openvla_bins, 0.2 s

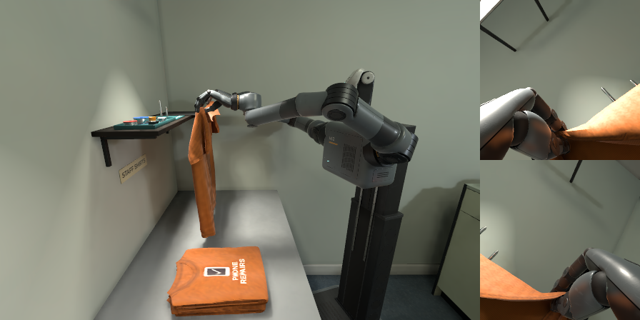R -176 -327 1290, -82 56 15, -58 -78 -25, 0, tips 16 40 124, 24 53 125, 6 51 126, -13 48 121. L -167 -208 927, -81 57 15, 58 77 25, 0, tips 16 -38 124, 24 -52 125, 6 -53 126, -13 -47 121. Base. Camera 722, -2 -96 -29

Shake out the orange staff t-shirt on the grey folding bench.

126 118 125 128 128 129 0 128 128 128 128 128 128 128 128 128 128 128 128 125 118 125 128 127 129 0 128 128 128 128 128 128 128 128 128 128 128 128 128 128 128
